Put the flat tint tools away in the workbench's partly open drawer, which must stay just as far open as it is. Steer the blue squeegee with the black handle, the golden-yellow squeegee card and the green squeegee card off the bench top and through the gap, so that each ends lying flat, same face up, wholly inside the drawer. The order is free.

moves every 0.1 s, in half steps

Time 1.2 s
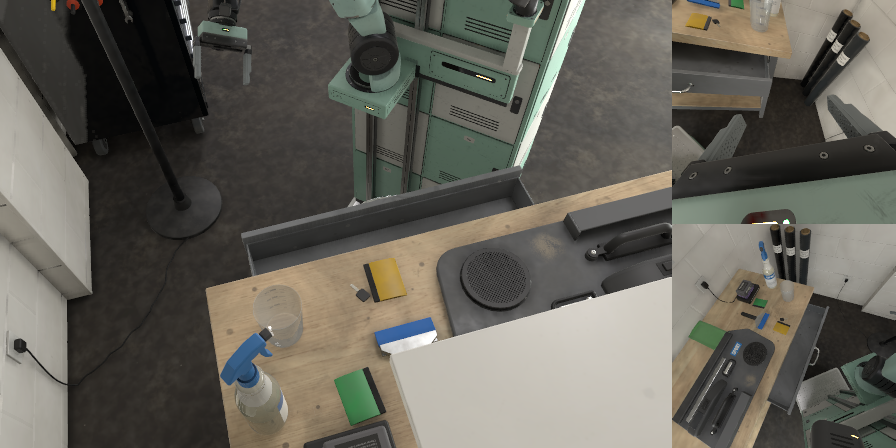C557 R422739512499552415414456474110e476646539

R502498501500500500460
R510498491500500500460
R520500475501500498460
R534502453503502497500
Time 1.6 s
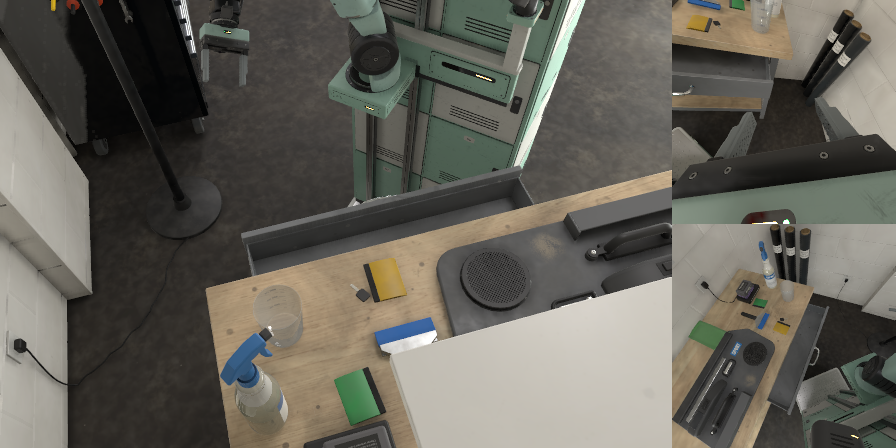C557 R424739510499552415414457474080e477646538

R550504433504502495484
R562504418504502495500
R568506408505502493500
R569506404507502494500
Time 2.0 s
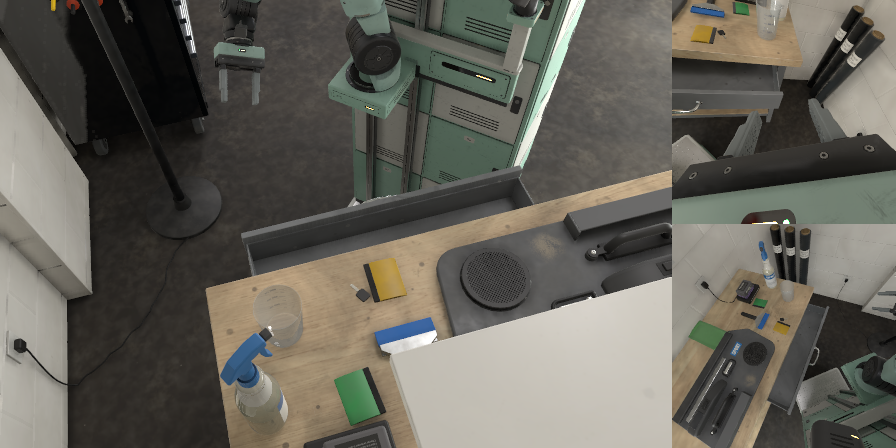C557 R436741492500555417411462474064e487642535

R569506404507502494500
R569506404507502494500
R572506403505500493500
R571506405505500493500
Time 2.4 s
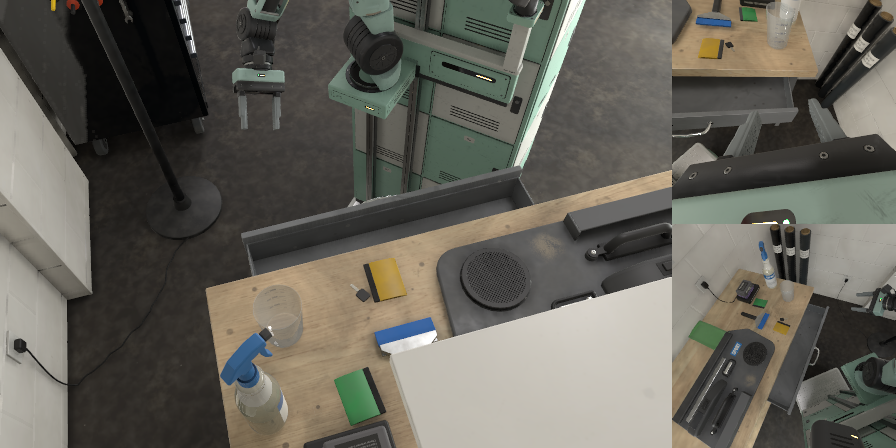C557 R450742473503558419410467473064e497640533

R569508406505502493500
R568508401507502494500
R570510402507502494500
R571510405505502493500
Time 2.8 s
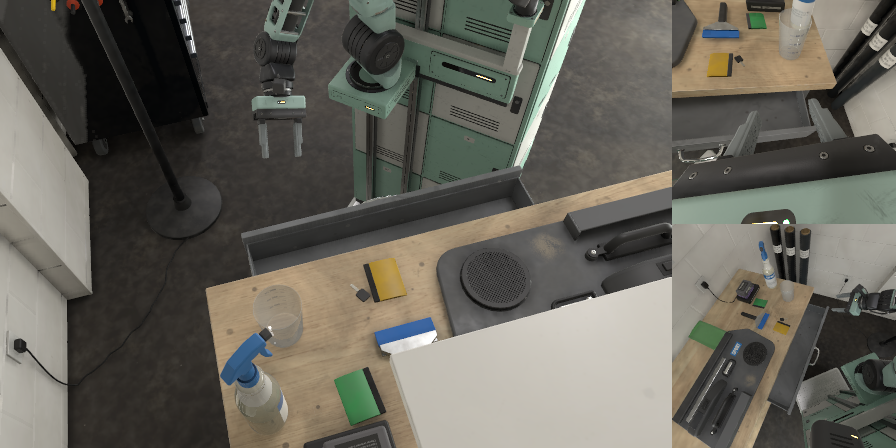C557 R463745453504562422408472473064e502639529

R571512405505502493500
R569514404504500495500
R569516404504500495500
R569518404505502493500
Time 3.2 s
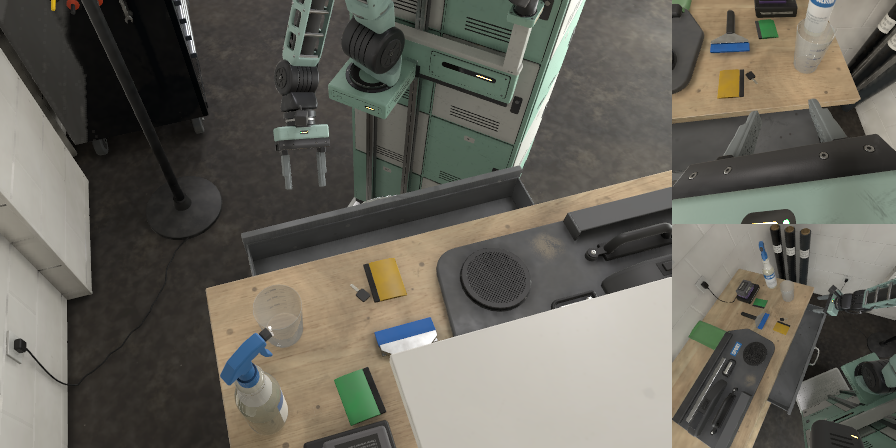C557 R477748434507564424406477473064e501640522

R569518404505502493500
R569520406505500493500
R569520406505500493500
R567522405505502493500
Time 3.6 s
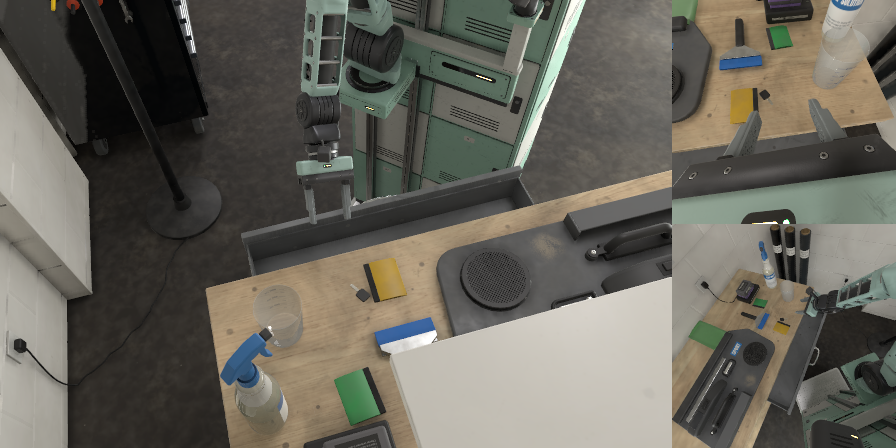C557 R491752415509567426405483473064e498644509

R569524404504502495500
R566526407504500495500
R569526406505500493500
R566528407505500493500
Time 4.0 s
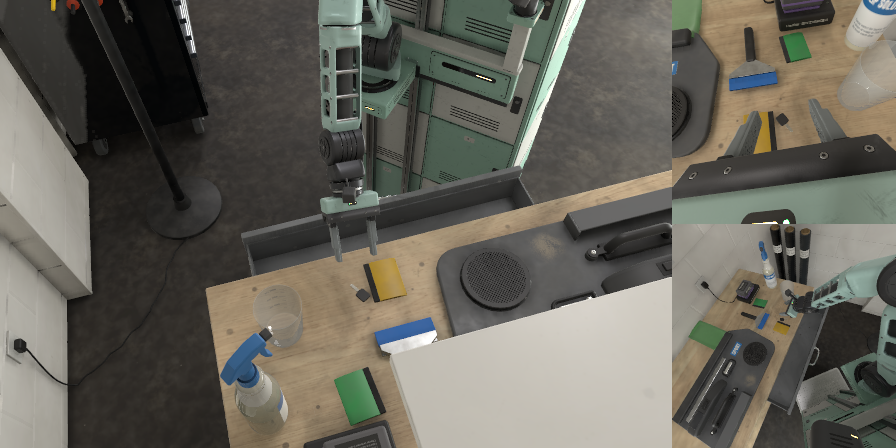C557 R503757398511569428405488473064e499650493

R566528407505500493500
R566528407505500493500
R566528407505502493500e529550426
R568528408504502495500
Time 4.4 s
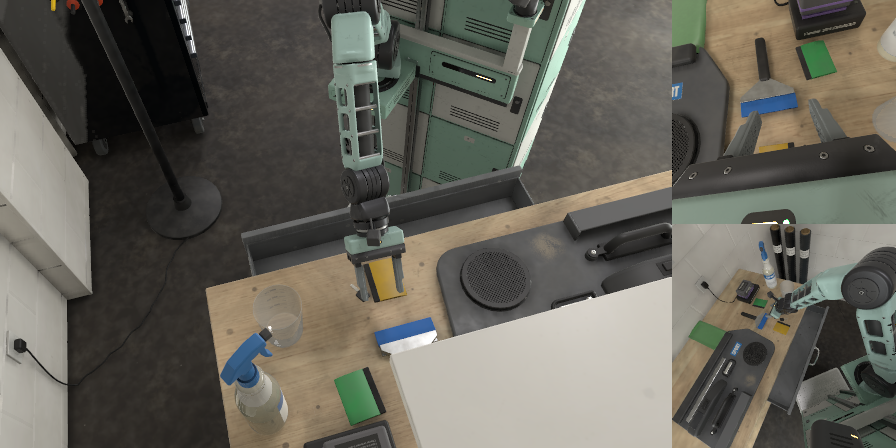C557 R517764377515571432404494473064e502660478

R569528406504500495500
R563528410504500495500
R555524420504500495500
R547518434502500494500
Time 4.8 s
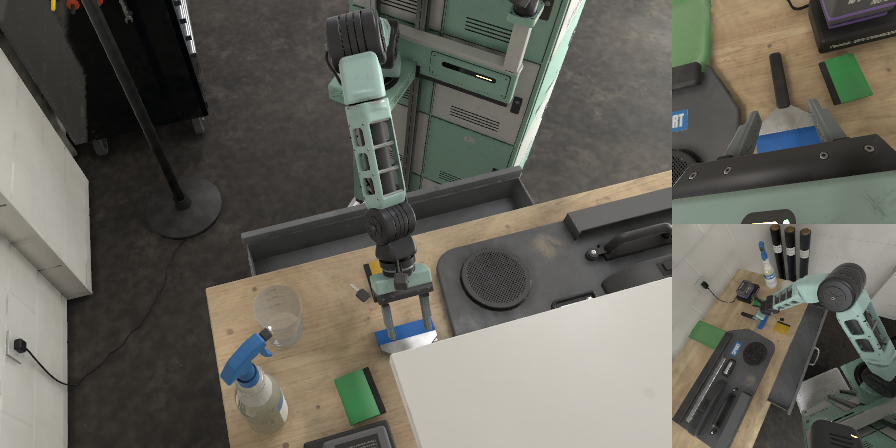C557 R529770361517573434404498473064e504673465

R532512452
R519506473
R508500490500500500500
hold
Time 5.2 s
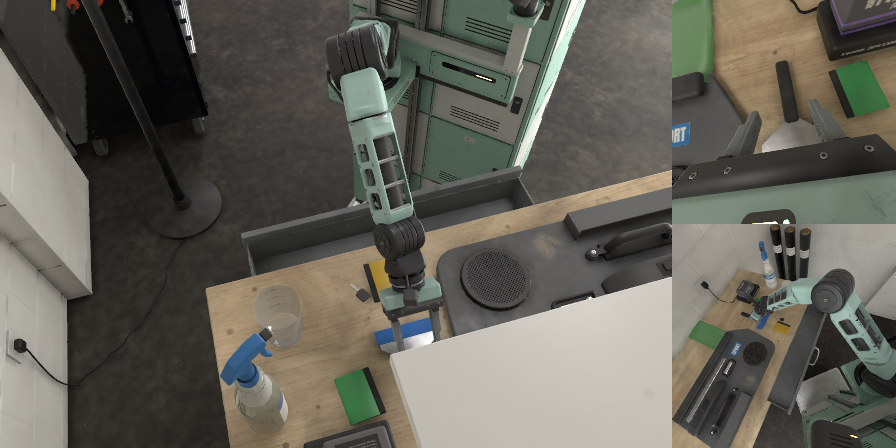C557 R533772354518573435404500473064e504679460

hold
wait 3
R501496503
hold
hold
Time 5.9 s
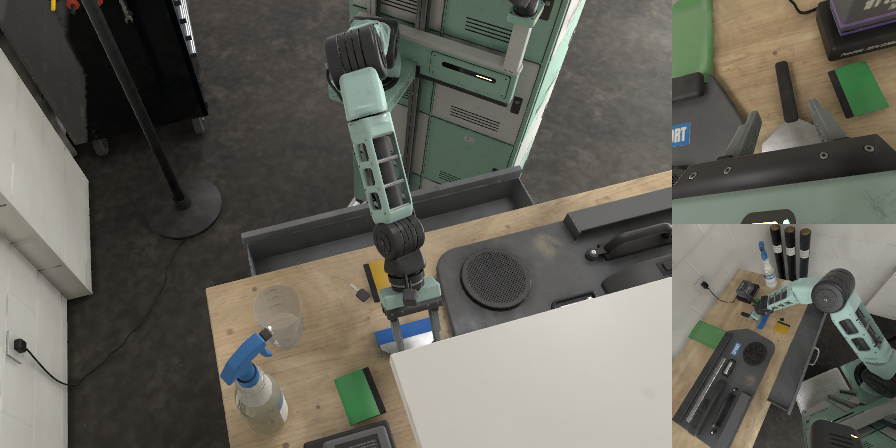C557 R533772354518573434404500473064e504679460

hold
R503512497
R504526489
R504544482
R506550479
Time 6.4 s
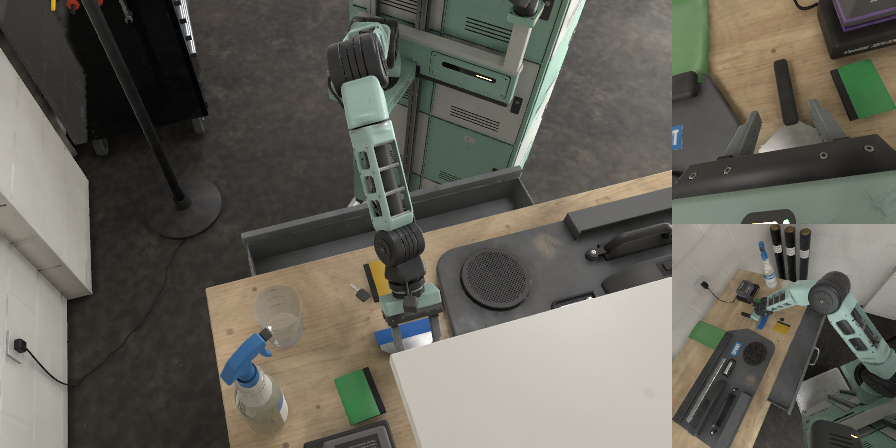C557 R534775353518573435404500473064e505683457

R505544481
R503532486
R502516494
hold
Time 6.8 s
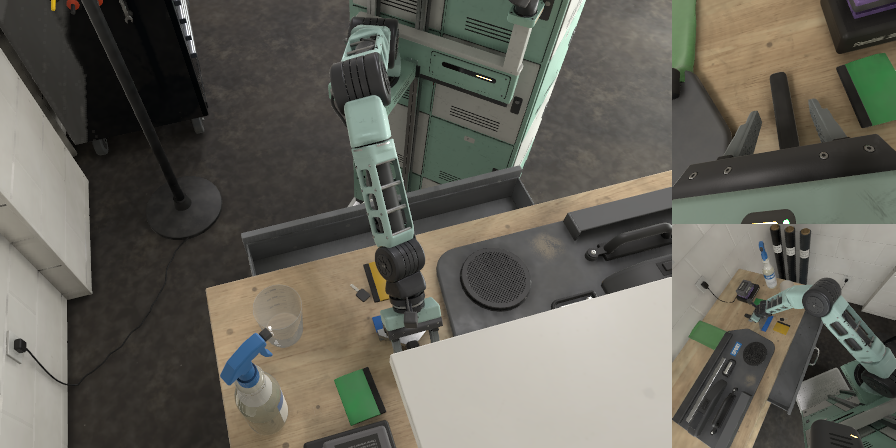C557 R534784349518573435404500473064e506689453

hold
R501498503
hold
R498494510
R498484523
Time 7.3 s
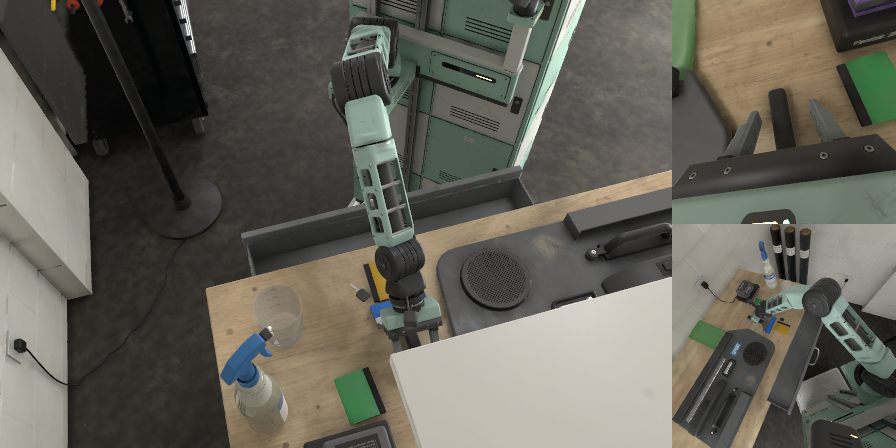C557 R534784350518573435404500473064e506689454

R495480543503500499500
R492486563504500499500
R489498566504500501500
R495506554504498501500
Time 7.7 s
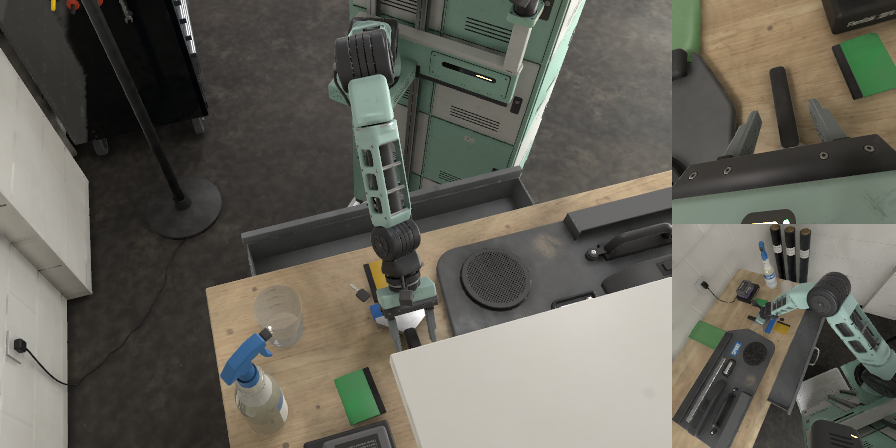C557 R532782361518575436404500473064e508680459

R497510533
R499506515
R502500505
hold
hold
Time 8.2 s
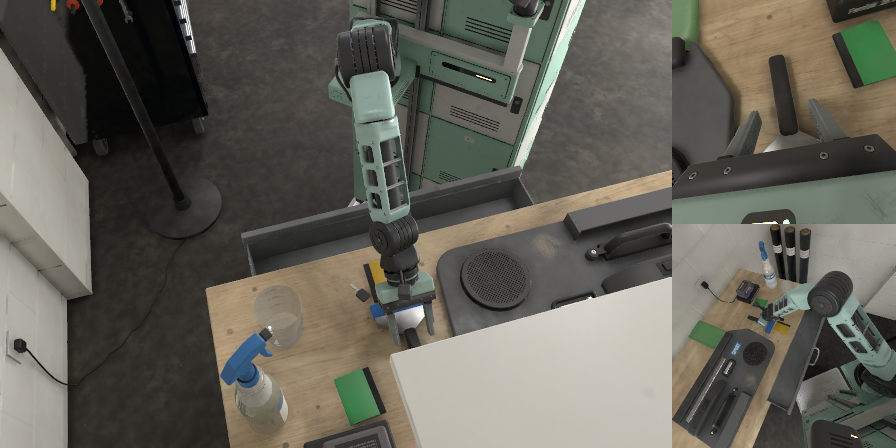C557 R532783364519575437404501472064e509678460

R502508501
R503516499
R503524497
R502524494
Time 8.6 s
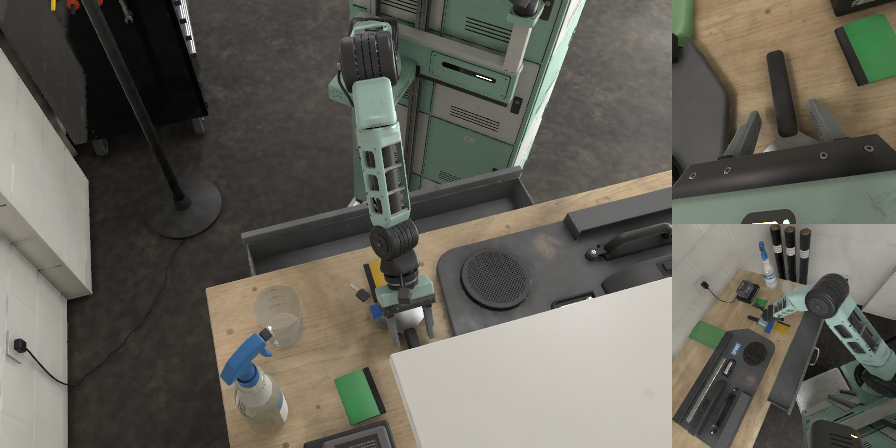C557 R532787363519575437404501472064e510680458

R504522495
R503518497
hold
R500502500499500502500
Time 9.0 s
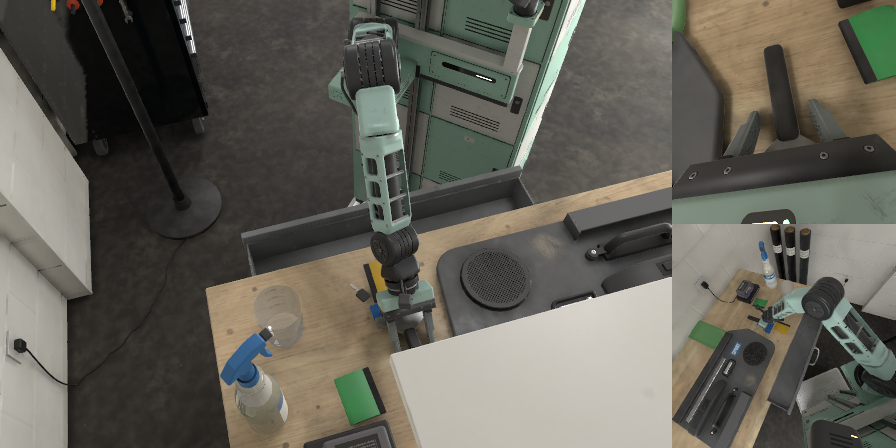C557 R533790362519575437404500472064e511683457

hold
R501498503500500500460
R501498503500500500460
R501498503500500500460
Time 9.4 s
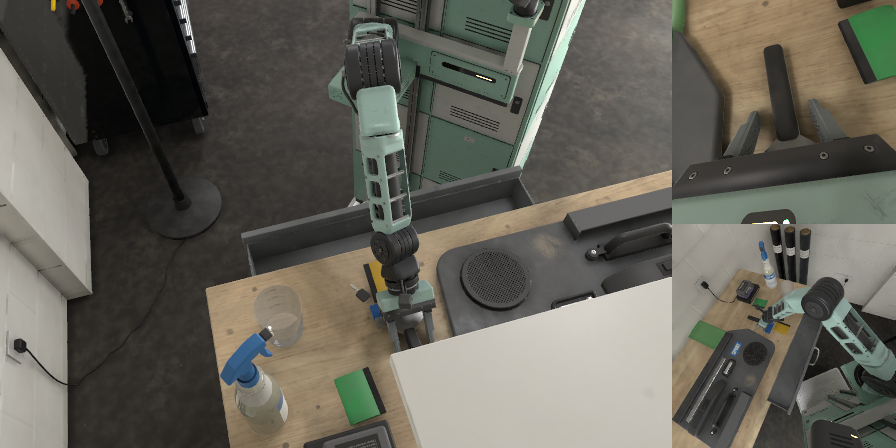C557 R532790362518575437404500472064e512683457

hold
R500498500500500500460
R502498501500500500471
hold
hold
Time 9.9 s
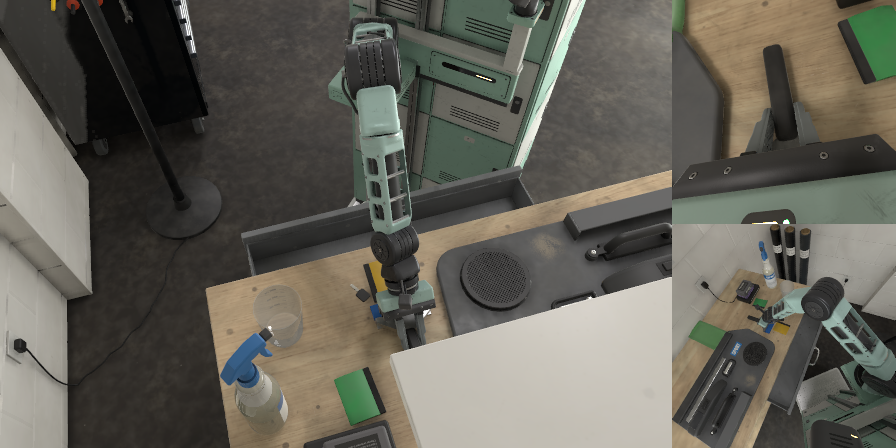C557 R532790362518575437404500472028e512683457

hold
hold
R501480504
R500462506
R502440513500498500500
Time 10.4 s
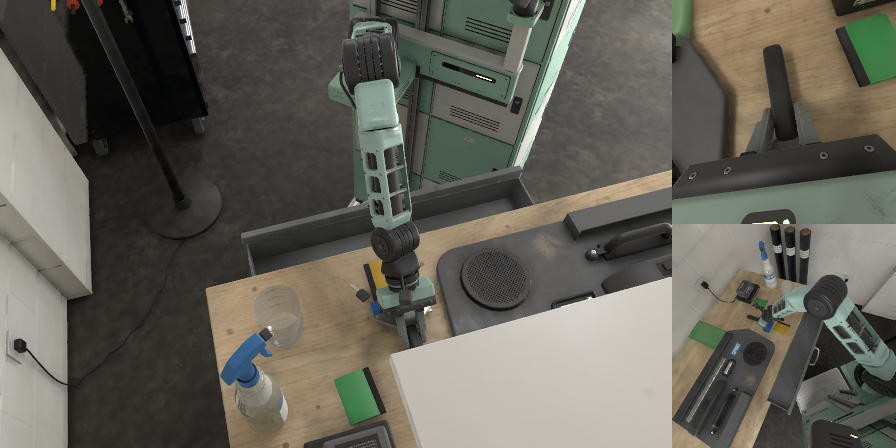C557 R532787363518575437404500472028e511681458

R506432524500494500500
R520434545501484498500
R531448567501474498500
R540464583501464496500
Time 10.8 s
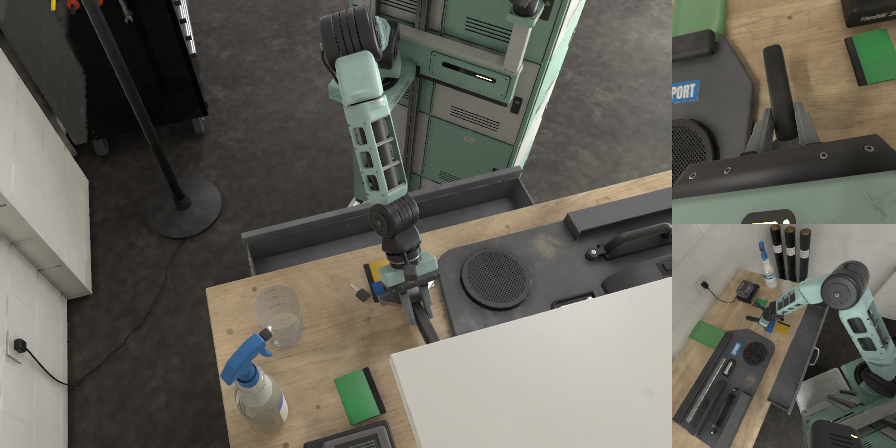C557 R536774373526576440408501460028e502672466

R548478590501460496500
R549486594501458496500
R552492598503458497500e410514525
R544496595503458497500
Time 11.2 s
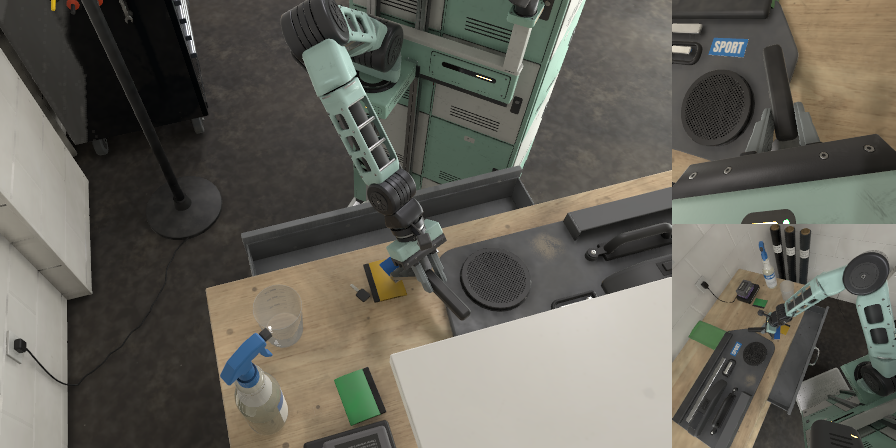C557 R546772391543576451423503437028e485671472

R538498595504458495500
R525500590504458495500
R515502588503458497500
R505506585503460497500
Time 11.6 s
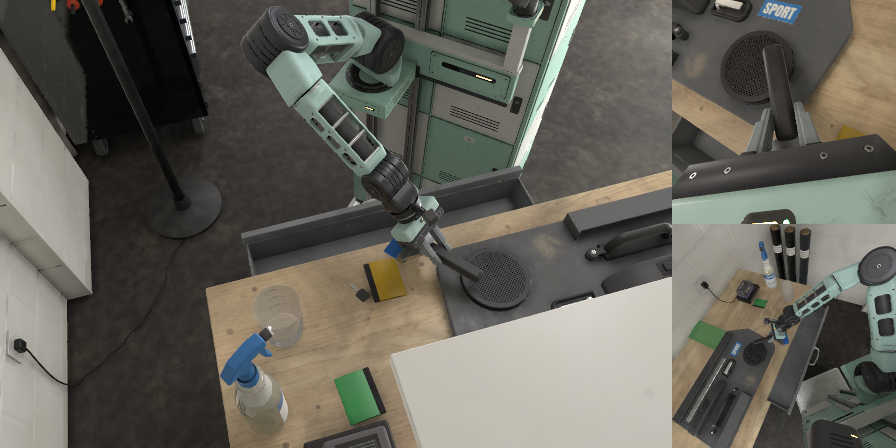C557 R549772406555576465441505420028e465681475

R499508585503460497500
R491512582503458497500e411592521
R485514582503458497500e421592524
R477516579505458498500e431590526
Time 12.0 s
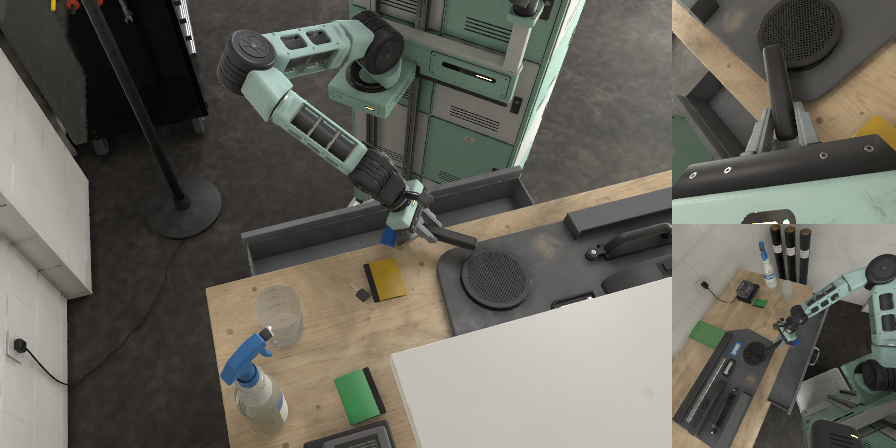C557 R547775425564575485469508405028e447697480

R472518577505458498500e441584527
R468520576505458498500e449576530
R464524576504460499500e457568531
R457526576504460499500e463564531
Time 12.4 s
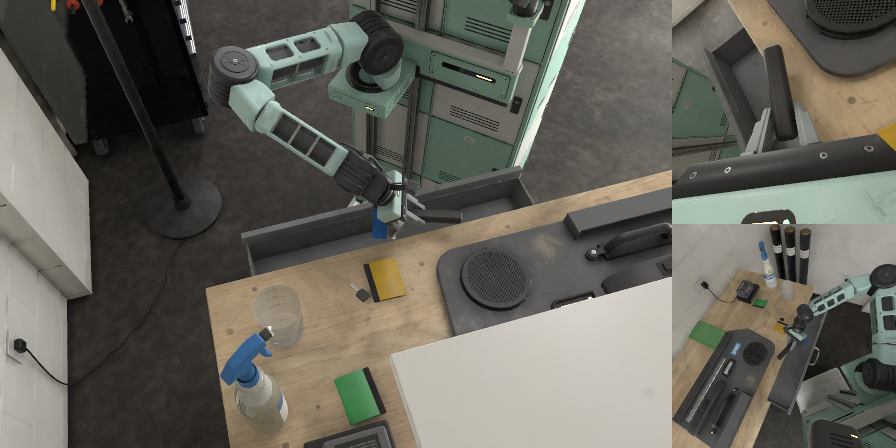C557 R540779439566575505496510401028e437712486

R454526573504458499500e467554531
R454524568504462499500e474544529
R457522559504466501500
R466518547504474501500
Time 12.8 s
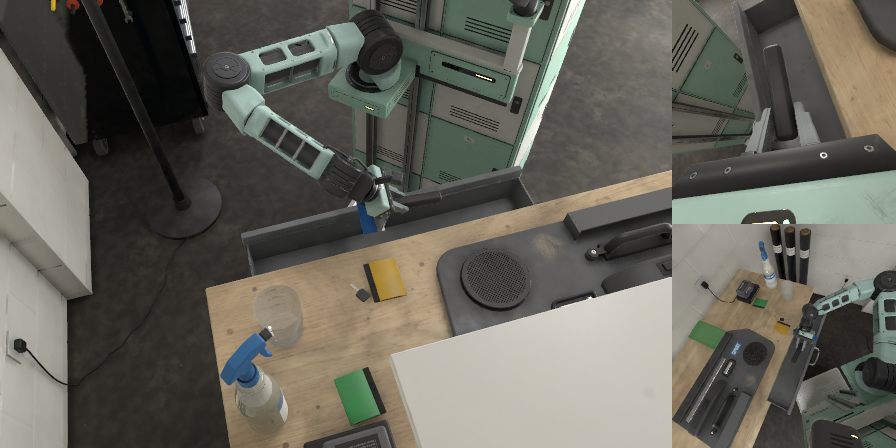C557 R530784452562575523521512403028e431721492

R478512532504482501500
R491504518502490501500
hold
hold
hold
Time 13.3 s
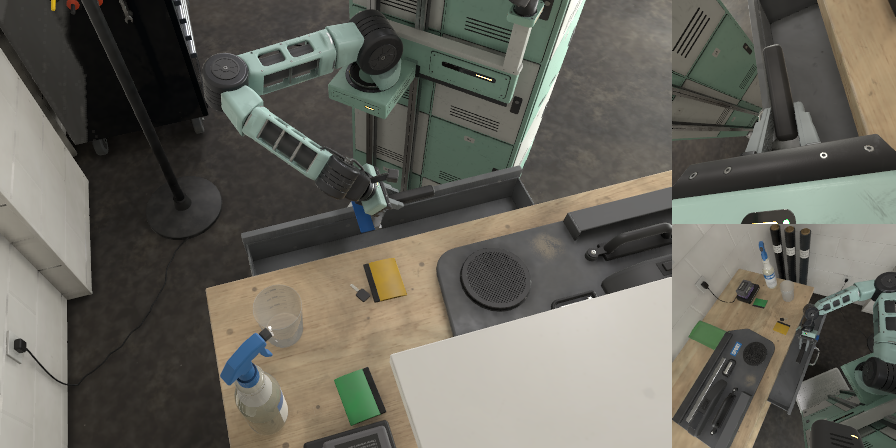C557 R528785455560575527526513405028e430723494

hold
R502500501
hold
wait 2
R504514495502500501500
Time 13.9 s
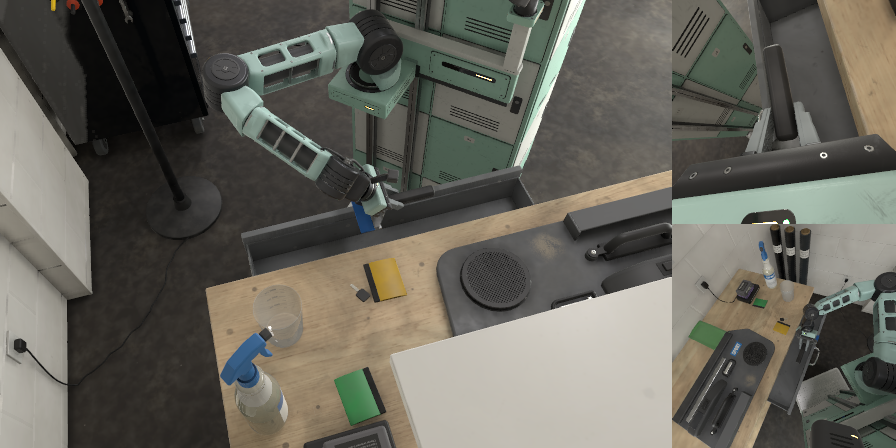C557 R528786455561575527526514405028e430723493

R506530489506500502500
R509548482508500503500
R508558479506500502500
R507560481
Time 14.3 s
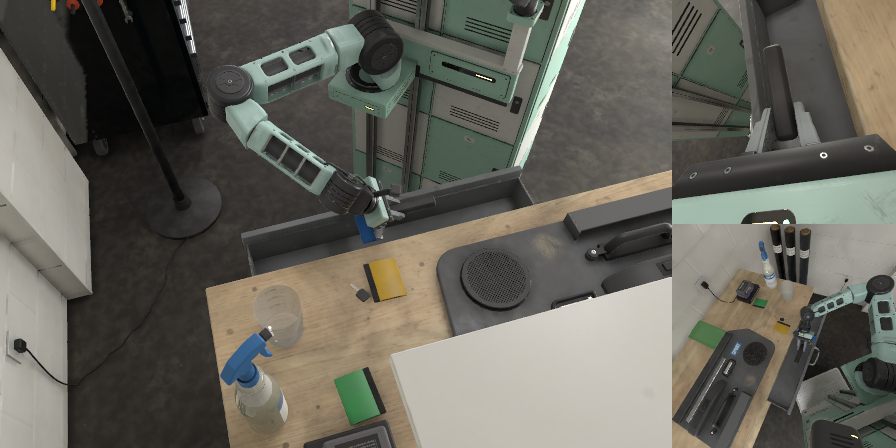C557 R529793452560574530526517405028e433729488

R505552485497500501500
R505540487492500499500
R504530489486500497500
R503526491481500495500
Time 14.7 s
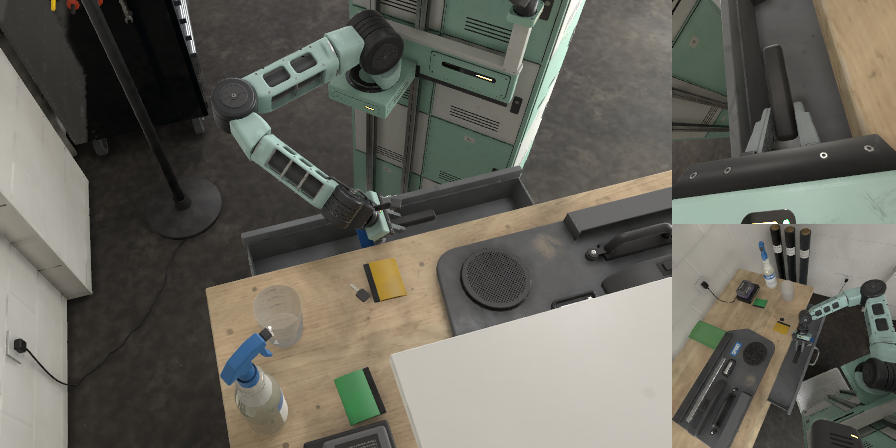C557 R530804448560575528527513405028e434735486

R505526491477500494500
R505528493477500494500
R503528492479500494500
R502532494482500496500
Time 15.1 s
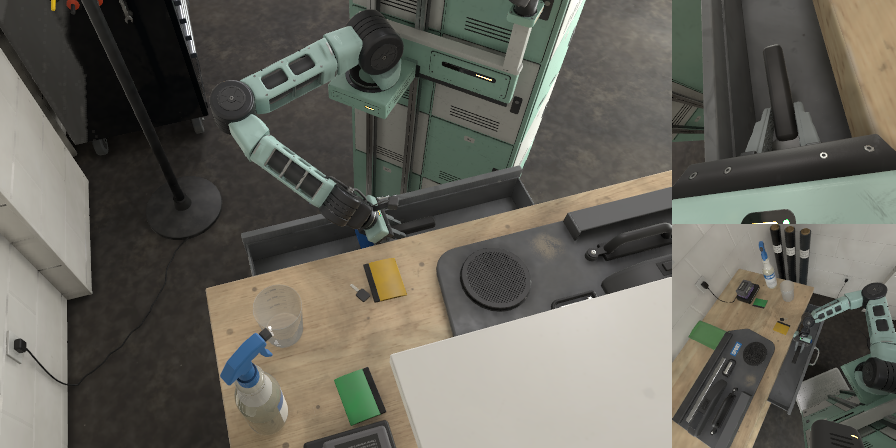C557 R531810447564575516527498404028e432740490

R501536496488500498500
R502538501494500500500
R502540501
R501544503502500501500
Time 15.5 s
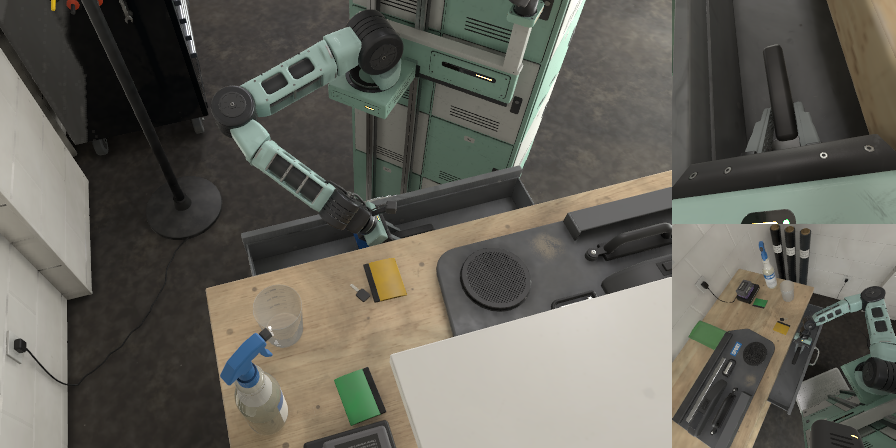C557 R531816446565575512527492404028e431745491

R501546503506500502500
R499540502508500503500
R501532503508500503500
R501524503508502503500
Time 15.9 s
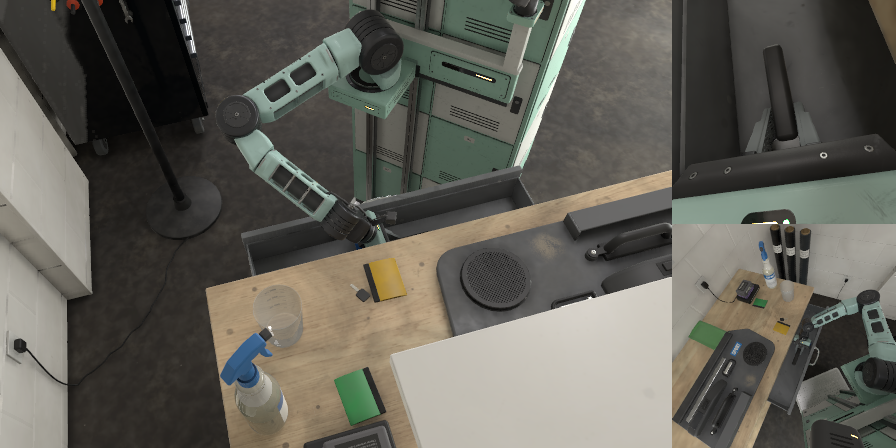C557 R530826446564575515527497404028e433750489

R501518503508500503500
hold
hold
R502502501
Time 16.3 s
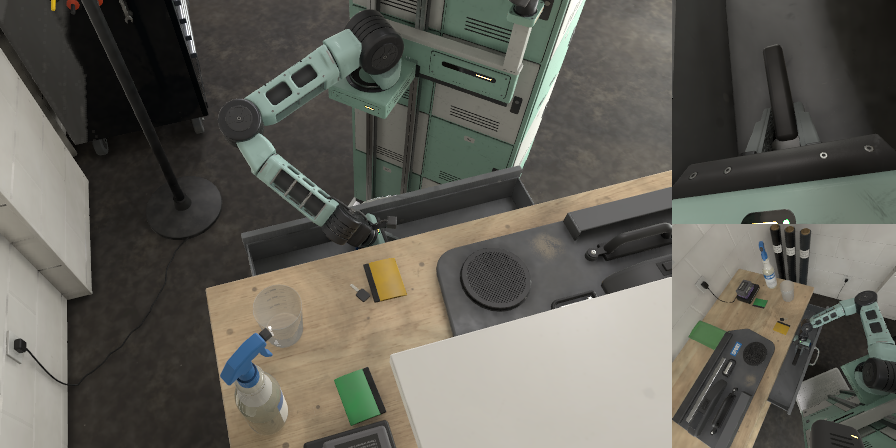C557 R530828447563575518527500404028e434751488

hold
hold
R502502501500500500520
hold
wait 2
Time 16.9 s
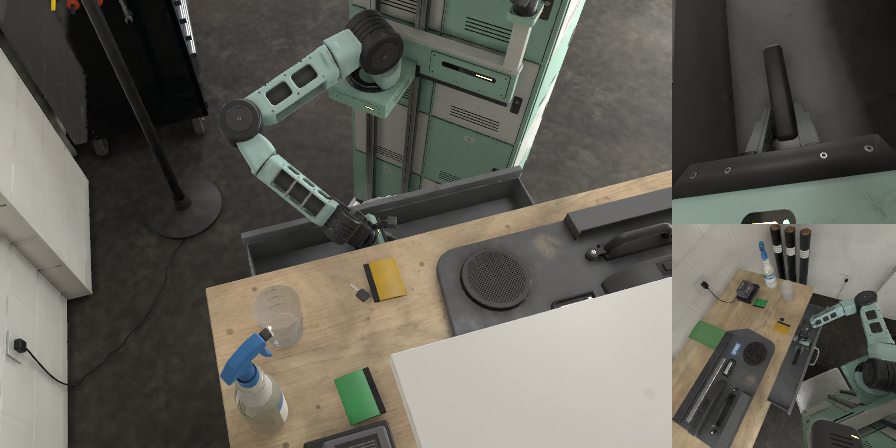C557 R530828447563575518527500404028e434751488

hold
hold
hold
hold
R503482503
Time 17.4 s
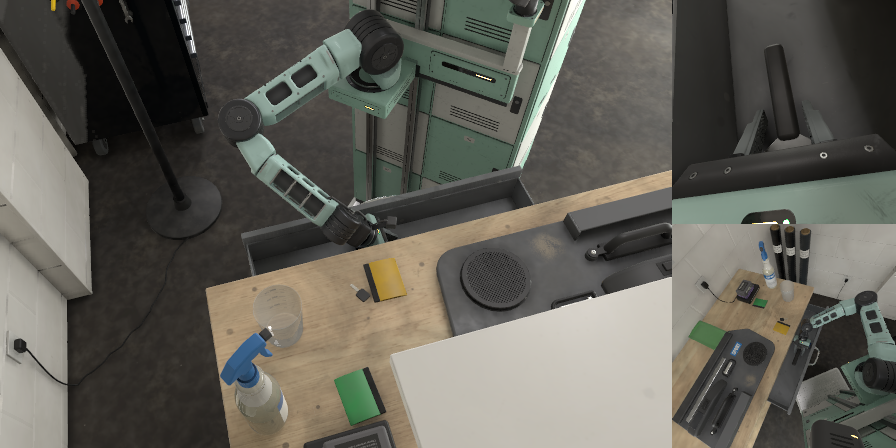C557 R530828447563575518527500404048e434751488

R502460507
R500430513
R497408514
R498390512
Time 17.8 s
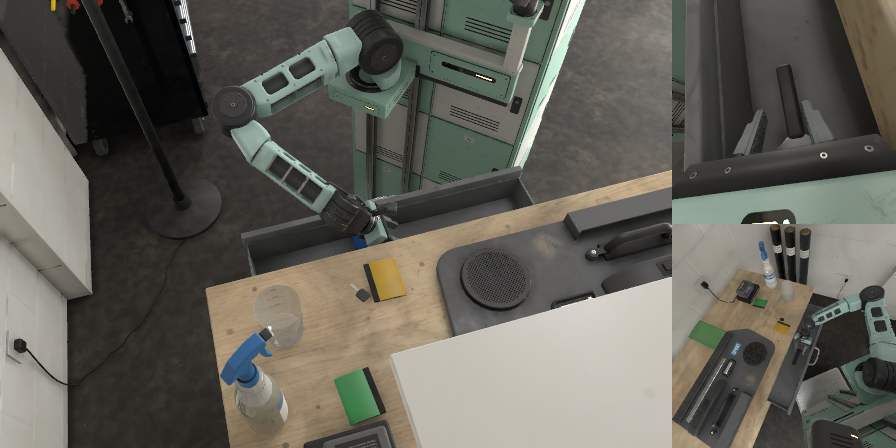C557 R530814449563576518527500404048e432743490

R498382510
R501378509
R501378504500502500540
R505382491500508500540
